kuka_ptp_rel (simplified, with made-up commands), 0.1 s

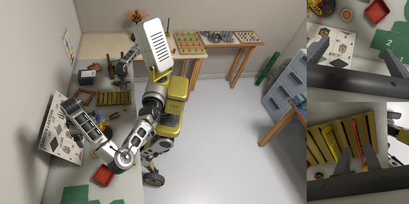R joints 81 51 -90 129 81 -88 -31, 331 -165 907, 0 0 -100, -95 -32 0, 28. L joints 143 78 -113 107 -71 115 -130, 335 396 1139, 0 0 -100, -33 94 0, 110. Torso joints 408. Base. Camera -47 785 1925, 9 -65 -76, -98 -20 5

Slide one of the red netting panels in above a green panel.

R: PTP_REL {A1 -0.82, A2 -0.01, A3 -0.51, A4 -0.24, A5 -1.10, A6 0.62, A7 -0.12}
